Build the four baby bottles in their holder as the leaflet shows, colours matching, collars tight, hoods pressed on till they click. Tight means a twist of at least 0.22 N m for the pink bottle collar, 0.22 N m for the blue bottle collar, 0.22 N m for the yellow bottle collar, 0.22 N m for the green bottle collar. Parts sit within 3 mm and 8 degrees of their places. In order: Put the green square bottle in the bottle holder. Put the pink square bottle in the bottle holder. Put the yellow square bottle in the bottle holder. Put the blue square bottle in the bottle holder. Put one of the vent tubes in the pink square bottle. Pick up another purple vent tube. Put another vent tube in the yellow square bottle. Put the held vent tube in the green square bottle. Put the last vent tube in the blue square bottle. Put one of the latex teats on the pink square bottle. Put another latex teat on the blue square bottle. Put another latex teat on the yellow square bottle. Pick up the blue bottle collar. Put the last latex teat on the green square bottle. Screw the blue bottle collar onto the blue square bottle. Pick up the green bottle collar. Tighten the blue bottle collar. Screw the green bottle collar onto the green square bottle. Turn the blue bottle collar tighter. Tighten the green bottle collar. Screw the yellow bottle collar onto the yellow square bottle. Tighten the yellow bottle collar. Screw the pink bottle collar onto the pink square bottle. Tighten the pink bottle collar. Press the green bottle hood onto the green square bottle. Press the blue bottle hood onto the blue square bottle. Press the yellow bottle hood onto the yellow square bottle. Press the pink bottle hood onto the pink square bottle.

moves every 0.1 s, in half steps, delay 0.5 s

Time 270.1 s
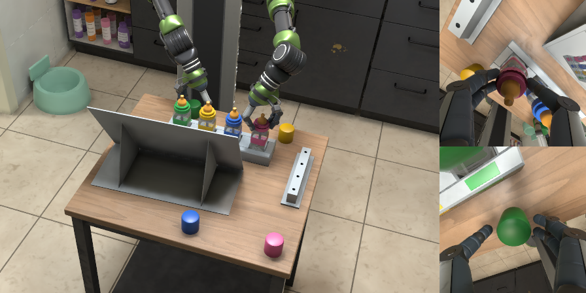C543 R491817643500600500422500563065t500458645i512541647m488541647e446723726 L543794596503600500403503476041t500529644i512472647m488470647e554716686

L502498506502644498500
L502498506502644496500
L504498504502644496500
L504498504502644496500
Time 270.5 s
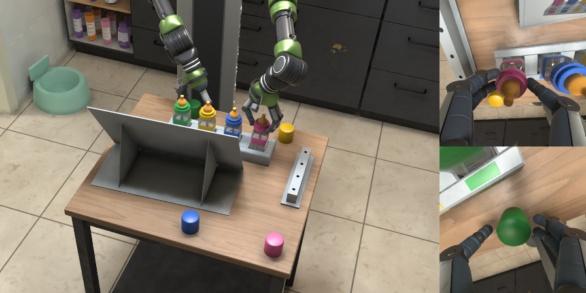C543 R491817643500600500422500563065t500458645i512541647m488541647e446723726 L543794596502600497418503558041t500529644i512472647m488470647e554707670

L504498504500644496500
L502500502500644496500
L504500502500644496500
L504500502498644496500
